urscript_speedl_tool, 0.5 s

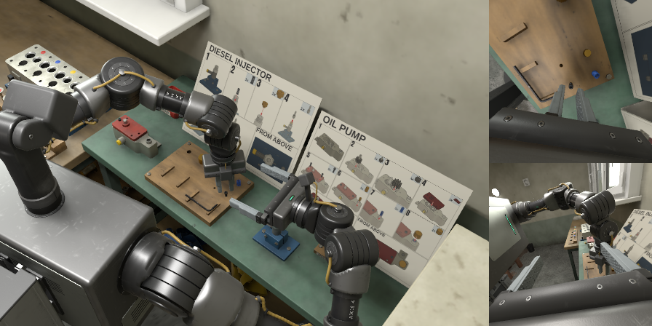R 6 896 747, -82 7 57, 57 -3 82, 110. L -64 1128 938, 0 100 0, 99 0 17, 22. Camera 1191, -1 74 67, 100 1 0

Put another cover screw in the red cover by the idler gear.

speedl(in_tool([0.000, 0.000, 0.000, 0.00, 0.00, 0.00]), a=5) # right
rq_move(0) # right
speedl(in_tool([0.000, 0.001, 0.040, 0.00, 0.00, 0.00]), a=5) # left
rq_move(204) # left
